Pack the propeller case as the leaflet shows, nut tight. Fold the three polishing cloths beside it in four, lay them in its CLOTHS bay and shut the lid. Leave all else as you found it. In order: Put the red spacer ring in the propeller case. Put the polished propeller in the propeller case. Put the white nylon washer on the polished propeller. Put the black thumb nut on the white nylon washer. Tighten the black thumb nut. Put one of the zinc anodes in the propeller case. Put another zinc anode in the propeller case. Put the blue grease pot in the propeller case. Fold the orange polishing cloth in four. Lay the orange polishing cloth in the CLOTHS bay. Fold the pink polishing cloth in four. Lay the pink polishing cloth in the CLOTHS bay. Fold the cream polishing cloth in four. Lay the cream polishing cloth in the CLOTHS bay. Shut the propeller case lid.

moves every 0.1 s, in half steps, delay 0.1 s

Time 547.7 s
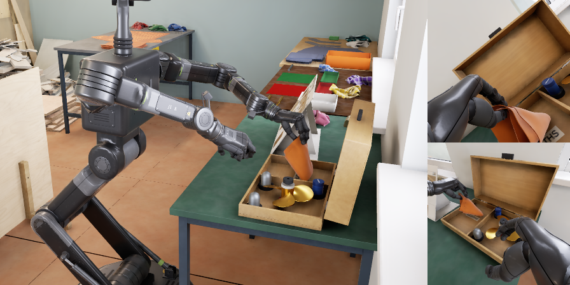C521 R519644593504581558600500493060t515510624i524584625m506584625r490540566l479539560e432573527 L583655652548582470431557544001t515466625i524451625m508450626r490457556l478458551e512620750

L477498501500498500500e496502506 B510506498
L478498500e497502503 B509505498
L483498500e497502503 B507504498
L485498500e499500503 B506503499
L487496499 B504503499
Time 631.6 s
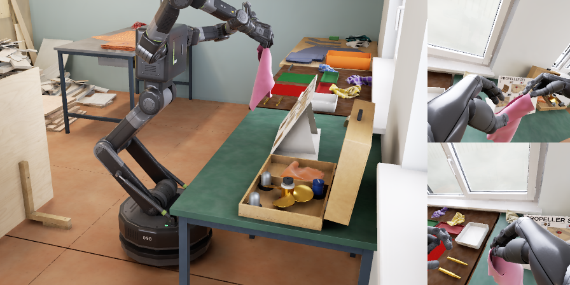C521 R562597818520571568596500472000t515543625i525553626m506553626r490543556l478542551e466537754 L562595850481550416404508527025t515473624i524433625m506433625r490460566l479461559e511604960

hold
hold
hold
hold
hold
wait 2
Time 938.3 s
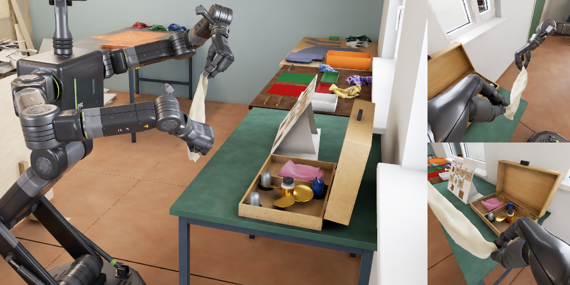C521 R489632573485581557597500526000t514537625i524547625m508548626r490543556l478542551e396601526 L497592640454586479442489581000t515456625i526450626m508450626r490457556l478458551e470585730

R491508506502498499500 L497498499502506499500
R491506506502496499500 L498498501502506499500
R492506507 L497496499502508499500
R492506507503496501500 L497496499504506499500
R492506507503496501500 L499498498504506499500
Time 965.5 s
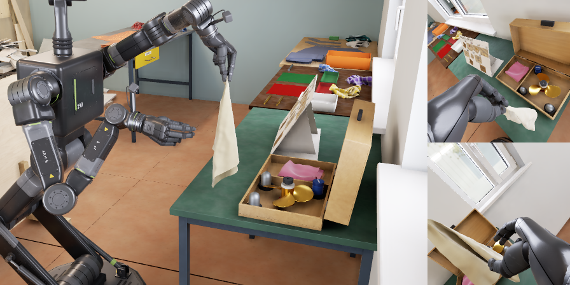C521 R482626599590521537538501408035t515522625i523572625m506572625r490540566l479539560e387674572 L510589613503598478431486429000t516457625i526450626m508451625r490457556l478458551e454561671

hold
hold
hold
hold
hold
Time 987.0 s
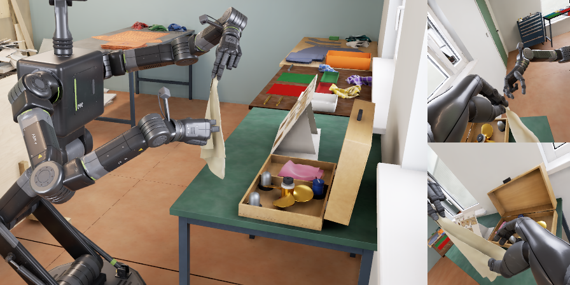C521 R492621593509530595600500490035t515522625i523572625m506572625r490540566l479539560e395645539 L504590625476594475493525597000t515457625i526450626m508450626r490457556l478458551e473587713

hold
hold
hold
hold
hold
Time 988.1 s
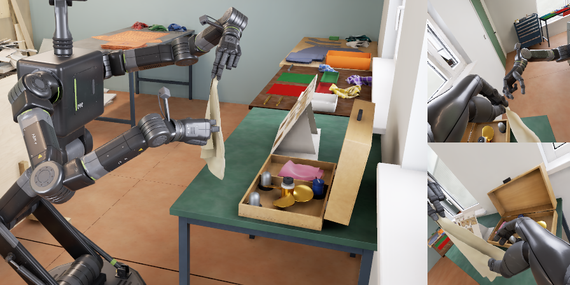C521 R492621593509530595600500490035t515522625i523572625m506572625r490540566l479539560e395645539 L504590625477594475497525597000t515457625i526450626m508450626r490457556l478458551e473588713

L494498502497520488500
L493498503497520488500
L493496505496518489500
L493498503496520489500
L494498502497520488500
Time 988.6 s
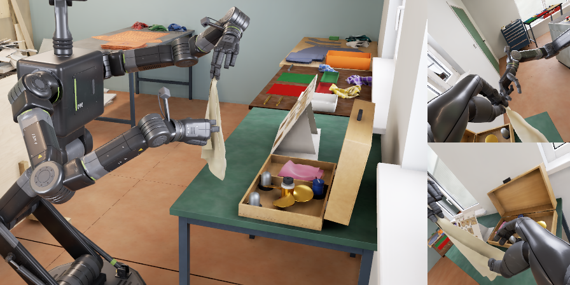C521 R492621593509530595600500490035t515522625i523572625m506572625r490540566l479539560e395645539 L503590625482595475517528595000t515457625i526450626m508450626r490457556l478458551e473588710

L494498502498520490500
L494498502496518491500
L493498503496518489500
L493498505497520488500
L493498505497520488500
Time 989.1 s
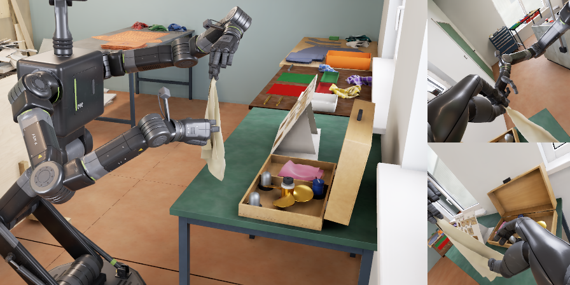C521 R492621593509530595600500490035t515522625i523572625m506572625r490540566l479539560e395645539 L502590625487596475535528589000t515457625i526450626m508450626r490457556l478458551e473588706

L494498502497520488500
L494500502496518489500
L493498503496520491500
L493500505496520491500
L493498505497520488500
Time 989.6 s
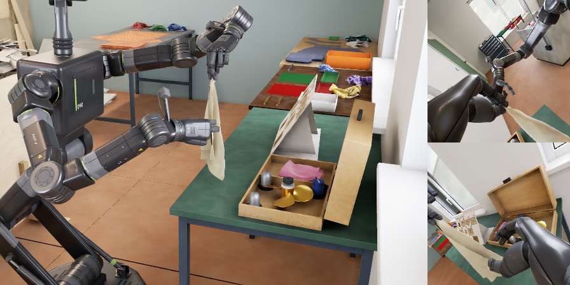C521 R492621593509530595600500490035t515522625i523572625m506572625r490540566l479539560e395645539 L501591626492596474552526581000t515457625i526451625m508450626r490457556l478458551e473587703

L495498504497518488500
L494498502497518488500
L495500504497518488500e497486493
L493498505496520489500
L493498505496520489500
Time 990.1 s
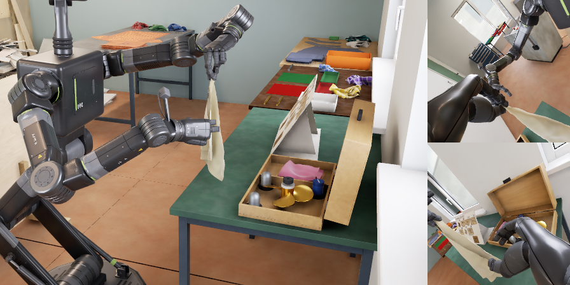C521 R492621593509530595600500490035t515522625i523572625m506572625r490540566l479539560e395645539 L501591626497596473567522571000t515457625i526451625m508450626r490457556l478458551e473585700

L493500503498520490500
L495500504498518490500
L495498504498520490500
L493498505496520489500
L493498503496520489500
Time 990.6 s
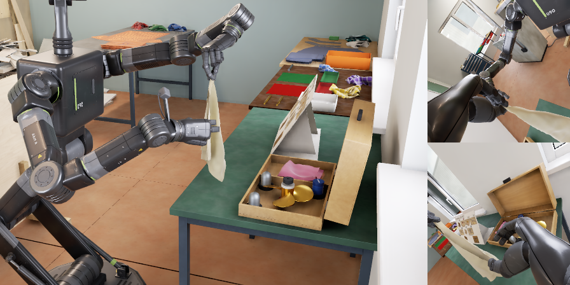C521 R492621593509530595600500490035t515522625i523572625m506572625r490540566l479539560e395644539 L500591626501596471580517557000t515457625i526451625m508450626r490457556l478458551e472584697

L493498505497518488500
L495498504497518488500
L495498504497518488500
L493500505496518491500
L493498505497516493500e495490498
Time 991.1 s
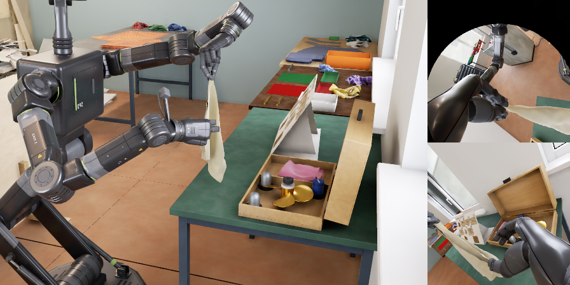C521 R492621593509530595600500490035t515522625i523572625m506572625r490540566l479539560e395644539 L499591626505594467590510543000t515457625i526451625m508450626r490457556l478458551e471583695

L495498504498512494500e497488497
L497498503499506496500
L497498503499504498500
hold
L499498503
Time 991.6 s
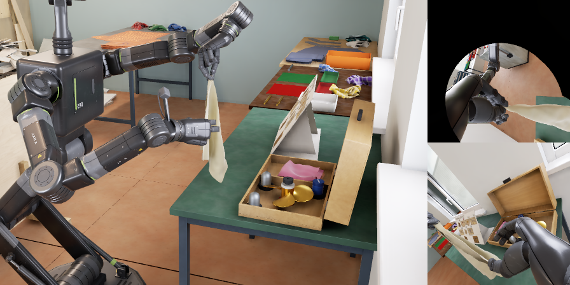C521 R492621593509530595600500490035t515522625i523572625m506572625r490540566l479539560e395644539 L499591626506594465593507536000t515457625i526451625m508450626r490457556l478458551e471581695

hold
hold
hold
hold
hold
hold
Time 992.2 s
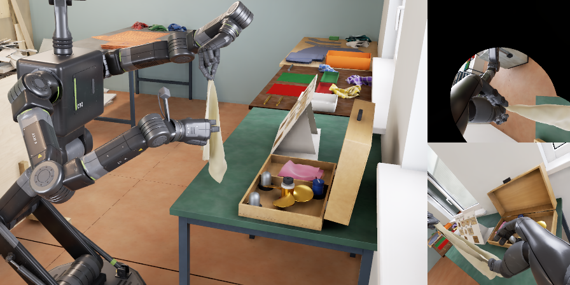C521 R492621593509530595600500490035t515522625i523572625m506572625r490540566l479539560e395644539 L499591626506594466593507536000t515457625i526451625m508450626r490457556l478458551e471581694

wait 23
R499502503502500499500
R499508503504500500500
R498512501504500500500
R498510501504500500500
R498510501506500500500
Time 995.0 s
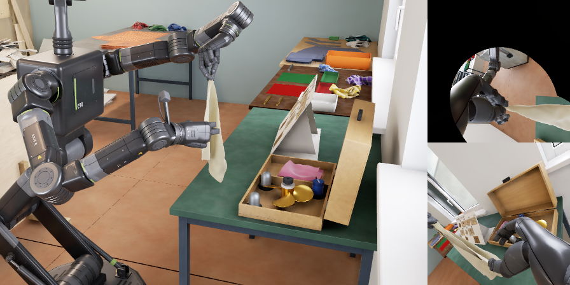C521 R492623593509528596600500490035t515522625i523572625m506572625r490540566l479539560e394646539 L499591626506594466593507536000t515457625i526451625m508450626r490457556l478458551e471581694

R499510503
R498512501504500499500
R498512501506498500500
R499512503506498500500
R499510503506500500500
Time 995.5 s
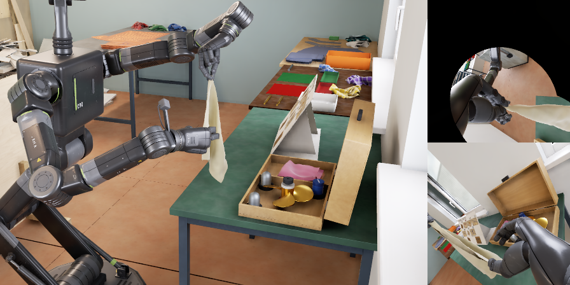C521 R492626593509523597600500491035t515522625i523572625m506572625r490540566l479539560e393649541 L499591626506594466593507536000t515457625i526451625m508450626r490457556l478458551e471581694

R499510503
R498510501504500500500
R498510501506500498500
R498512501506500500500
R499512503506500500500
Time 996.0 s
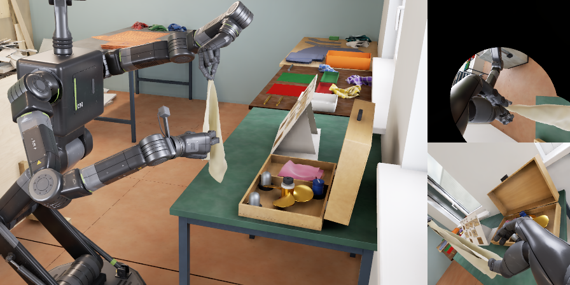C521 R493629593509519598600500491035t515522625i523572625m506572625r490540566l479539560e392652543 L499591626506594466593507536000t515457625i526451625m508450626r490457556l478458551e471581694

R499510503
R499512503504498499500
R498510501506498498500
R498510501506500500500
R498510501506500500500
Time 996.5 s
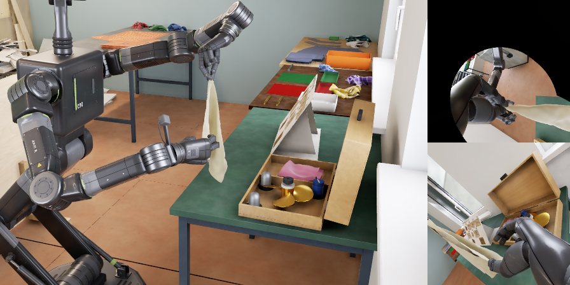C521 R492633592508513599600500492035t515522625i523572625m506572625r490540566l479539560e391655545 L499591626506594466593507536000t515457625i526451625m508450626r490457556l478458551e471581694

R499512503504500500500
R499512503504500500500
R501510502504500500500
R499510503506500500500
R499510503506500498500
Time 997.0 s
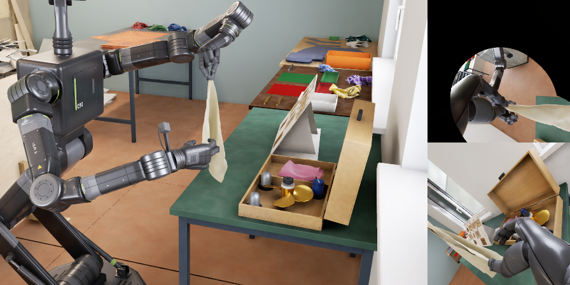C521 R493636592508509599600501492035t515522625i523572625m506572625r490540566l479539560e390657547 L499591626506594466593507536000t515457625i526451625m508450626r490457556l478458551e471581694

R499510503506500498500
R499510503504500500500
R499512503504498500500
R499510503504498500500
R500510504504500500500
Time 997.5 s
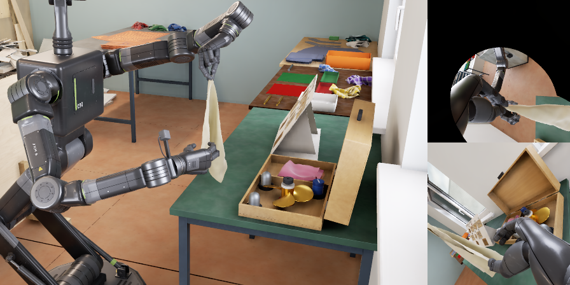C521 R493639592508504600600500492035t515522625i523572625m506572625r490540566l479539560e389660550 L499591626506594466593507536000t515457625i526451625m508450626r490457556l478458551e471581694

R500510504504500499500
R500512504506500498500
R500510504e500506504
R500510504504500500500
R500510504504500500500
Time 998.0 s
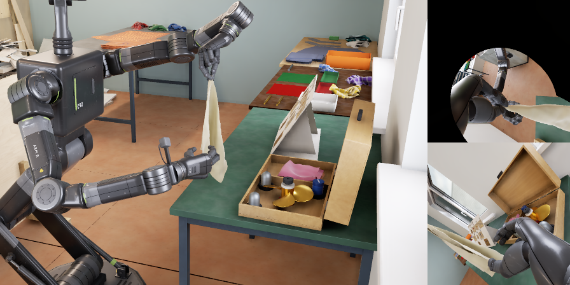C521 R493642593508500600600500492035t515522625i523572625m506572625r490540566l479539560e389662552 L499591626506594466593507536000t515457625i526451625m508450626r490457556l478458551e471581694

R500512504504500500500
R500510504504500500500
R500510504504500499500
R500510504504500499500
R500510504504498500500
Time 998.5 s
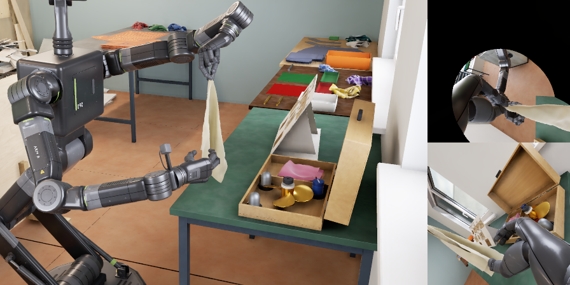C521 R493645593508496600600500492035t515522625i523572625m506572625r490540566l479539560e389664554 L499591626506594466593507536000t515457625i526451625m508450626r490457556l478458551e471581694

R500510506504498500500
R500510506504500499500
R500510506504500499500
R500510504504500500500
R500510504504500500500
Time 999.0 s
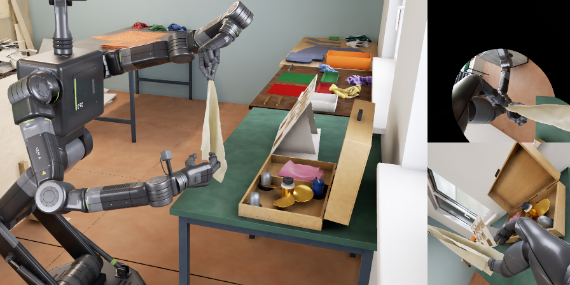C521 R494648594507492599600500493035t515522625i523572625m506572625r490540566l479539560e389665557 L499591626506594466593507536000t515457625i526451625m508450626r490457556l478458551e471581694

R500512504504500500500
R500510504504500499500
R500510504504500499500
R500510504504500500500
R500510506504498500500
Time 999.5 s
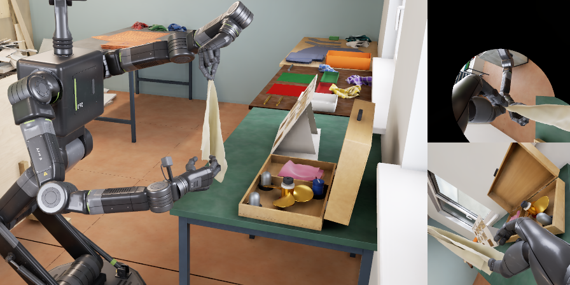C521 R494651595507489599600500493035t515522625i523572625m506572625r490540566l479539560e390667560 L499591626506594466593507536000t515457625i526451625m508450626r490457556l478458551e471581694

R500508506504498499500
R500504504
hold
hold
hold
R495496504500504500500
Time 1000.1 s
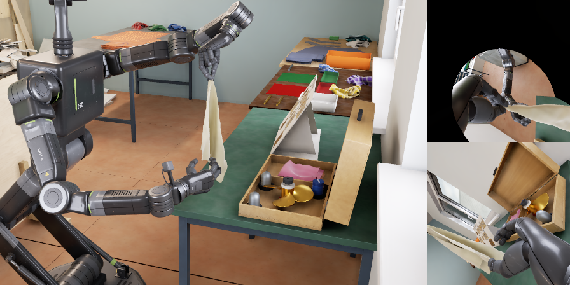C521 R494653595506486599600500494035t515522625i523572625m506572625r490540566l479539560e390668562 L499591626506594466593507536000t515457625i526451625m508450626r490457556l478458551e471581694

R493496505502508499500
R490494506502512499500
R488492507502514499500
R486492508504516499500
R485494506504518500500
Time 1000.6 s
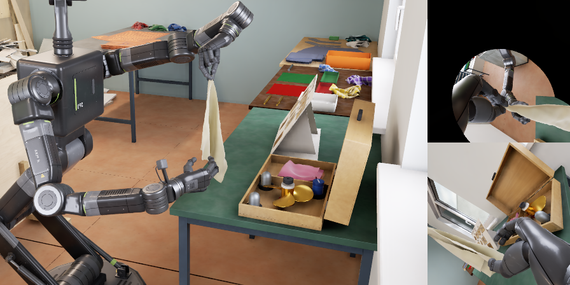C521 R493652596514485598599500485035t515522625i523572625m506572625r490540566l479539560e386670563 L499591626506594466593507536000t515457625i526451625m508450626r490457556l478458551e471581694

R486494508504518500500
R486492508504516499500
R487492510504516499500
R487494510502516499500
R487494510502518499500
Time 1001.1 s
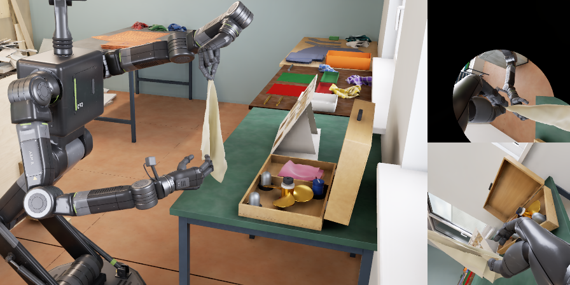C521 R490651598529482594596500471035t515522625i523572625m506572625r490540566l479539560e377674565 L499591626506594466593507536000t515457625i526451625m508450626r490457556l478458551e471581694

R487494510504516499500
R488494509504514499500
R491494506502510499500
hold
hold
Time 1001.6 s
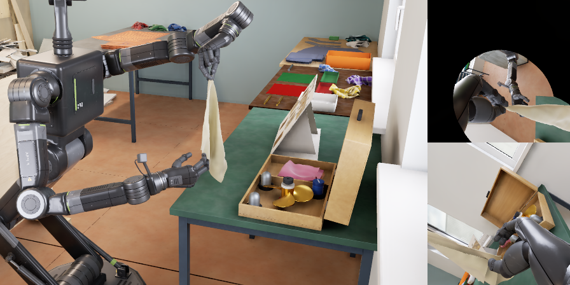C521 R488650599540480590591500459035t515522625i523572625m506572625r490540566l479539560e371676568 L499591626506594466593507536000t515457625i526451625m508450626r490457556l478458551e471581694

hold
R499498503502500499500t500504500i500497500m500496500
R500498506t500504499i500499500m500498499
R503500512502500499500t500503500i500499500m500498500
R505502513502500499500t500502500m500499500
R505502513504502499500t500507499i500497500m500497500r500500499l500500499
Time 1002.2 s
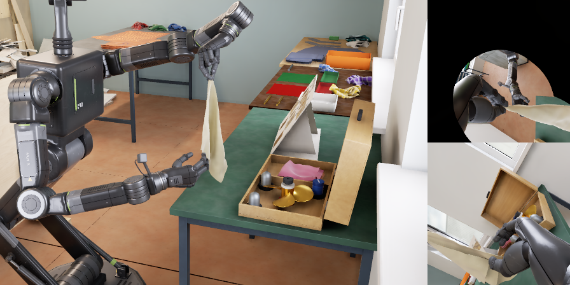C521 R489650600540479589591500459029t515526624i523570625m506569625r490540566l479539560e371676569 L499591626506594466593507536000t515457625i526451625m508450626r490457556l478458551e471581694

R504500511t499500500i500499500m500499500r500501500l500501500
R503500512501502497500t500505499i500497500m500497499r500500499l500500499
R503502512501502497500t500497500i500499500m500500501r500500501l500500501
R503502514504502499500m500500501
R505502513m500501500e506502509
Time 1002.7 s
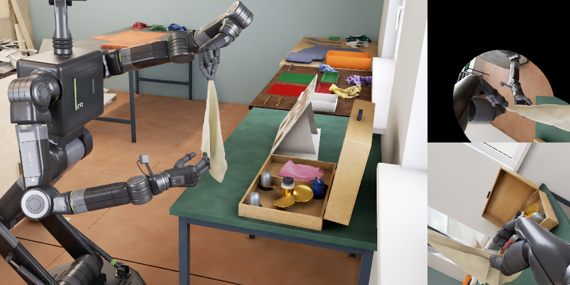C521 R490651602541476588591500458022t515529624i523567625m506566625r490540566l479539559e372678573 L499591626506594466593507536000t515457625i526451625m508450626r490457556l478458551e471581694

R505502513502500499500e505502507
R504500511502500499500
R503500512504502499500
R503500512
R502502510501502497500
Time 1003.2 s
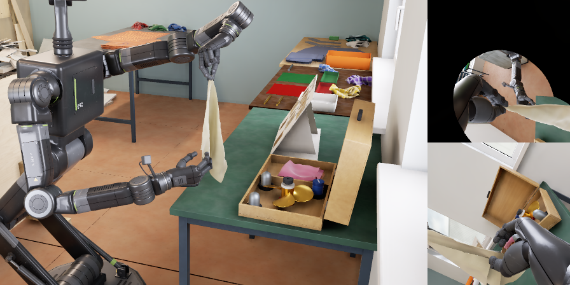C521 R492651605541474587590500457026t515526624i523567625m506567625r490540567l479539560e373679576 L499591626506594466593507536000t515457625i526451625m508450626r490457556l478458551e471581694

R503500507501500497500
R501498504502500499500
hold
hold
hold
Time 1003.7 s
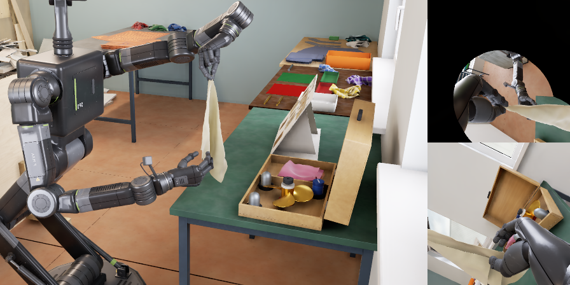C521 R492652606542472587590500457026t515526624i523567625m506567625r490540567l479539560e374679579 L499591626506594466593507536000t515457625i526451625m508450626r490457556l478458551e471581694

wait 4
Rt500504500i500496500m500496500
hold
R498498501i500496500m500496500
Rt500503500i500496500m500496500
Ri500496500m500496500
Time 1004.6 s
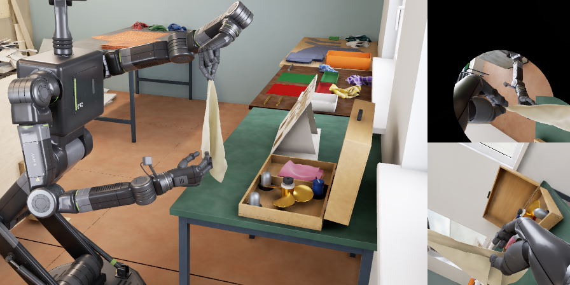C521 R492652606542472587590500457018t515530624i523563625m506563625r490540567l479539560e374679579 L499591626506594466593507536000t515457625i526451625m508450626r490457556l478458551e471581694

Rt500503500i500496500m500496500
R498498501t500503500i500495500m500496500
Ri500495500m500496500
Rt500503500i500495500m500496500
Rt500503500i500495500m500496500
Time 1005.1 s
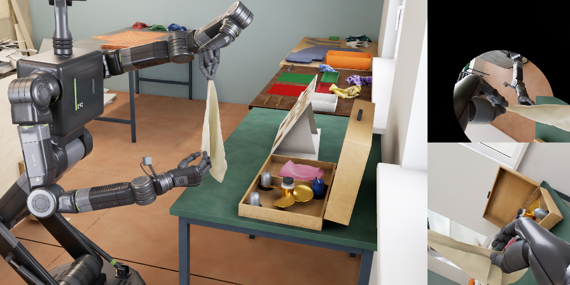C521 R492652606542472587590500457008t515534624i524556625m506557625r490540567l479539560e374679579 L499591626506594466593507536000t515457625i526451625m508450626r490457556l478458551e471581694

Rt500503500i500495500m500495500
Rt500503500i500496500m500495500
Rt500503500
Rt500503500i500495499m500495500
Rt500504500m500495500
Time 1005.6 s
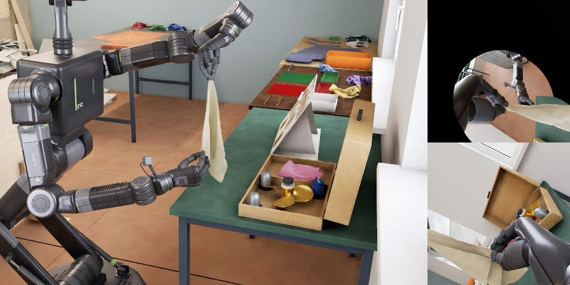C521 R492652606542472587590500457000t515538624i524551626m506551625r490540567l479539560e374679579 L499591626506594466593507536000t515457625i526451625m508450626r490457556l478458551e471581694

Rt500504500
Rt500506500
Rt499508500
Rt499509499
Rt500508497i499497499m499495497r500500499
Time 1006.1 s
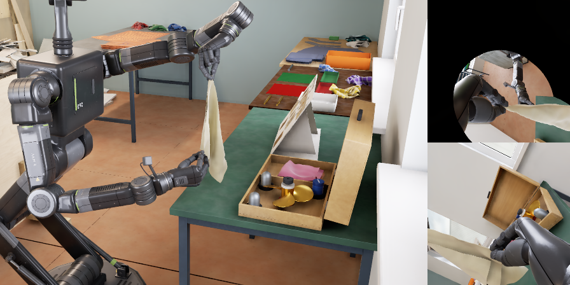C521 R492652606542472587590500457000t516538626i524548625m507550627r490540567l479539560e374679579 L499591626506594466593507536000t515457625i526451625m508450626r490457556l478458551e471581694

Rt500515495i498494498m499491495r500500498l500500498
Rt501522492i497491496m498488493r500500497l501500497
Rt501524491m498488493r500500497
Rt501523492r500500497l501501497
Rr500500497
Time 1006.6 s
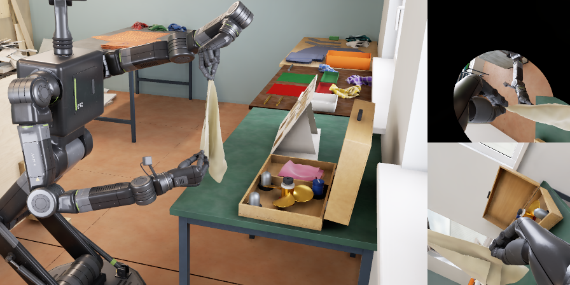C521 R492652606542472587590500457000t516542625i525547625m506549626r490540564l479539557e374679579 L499591626506594466593507536000t515457625i526451625m508450626r490457556l478458551e471581694

Rr500500497l501500498
Rr500500497l500500498
Rl500500498
Rr500501497l500500498
Rl500501498
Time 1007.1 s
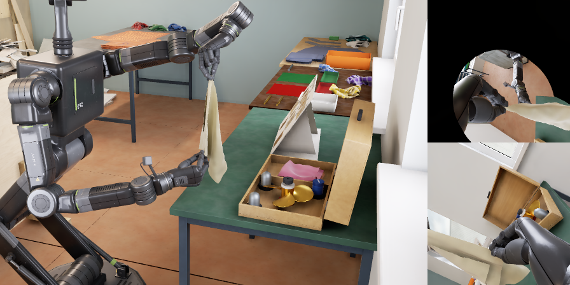C521 R492652606542472587590500457000t516543625i525548625m505548625r490540559l479540554e374679579 L499591626506594466593507536000t515457625i526451625m508450626r490457556l478458551e471581694

Rr500501498l500501498
hold
Rr499501499l500501499
hold
hold
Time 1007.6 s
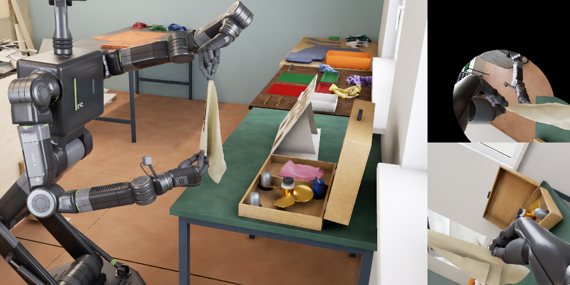C521 R492652606542472587590500457000t516543625i525548625m505548625r490541557l478541551e374679579 L499591626506594466593507536000t515457625i526451625m508450626r490457556l478458551e471581694

Rr500501499
hold
Rr500501499
hold
hold
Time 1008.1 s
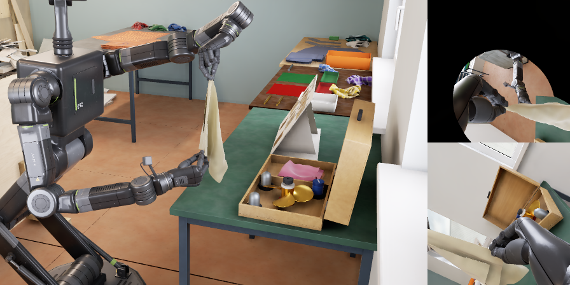C521 R492652606542472587590500457000t516543625i525548625m505548625r490542556l478542551e374679579 L499591626506594466593507536000t515457625i526451625m508450626r490457556l478458551e471581694

hold
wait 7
R497500497m500491495
R495500493t500514495i497495498m500496497r500500501l500500501
R493502492t499499498i499506500m500508499r500497503l501498503
R493500494t499484500i498516501m500519502r500498506l501497506
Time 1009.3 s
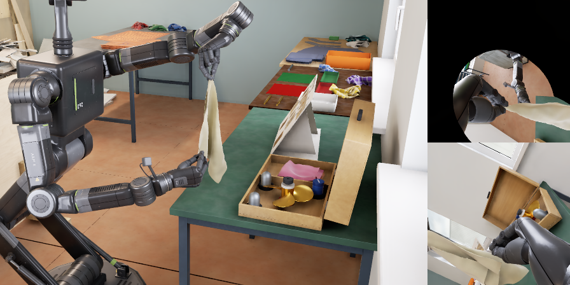C521 R492652606542472587590500457000t516545625i526548625m507545624r490543556l478542551e373680579 L499591626506594466593507536000t515457625i526451625m508450626r490457556l478458551e471581694

Rt499481500i500517501m501517501r500498508l501498506
Ri500513500m500515501l500499505
R498498501t500493500i499506500r500500504l500500503
Ri499502499
hold
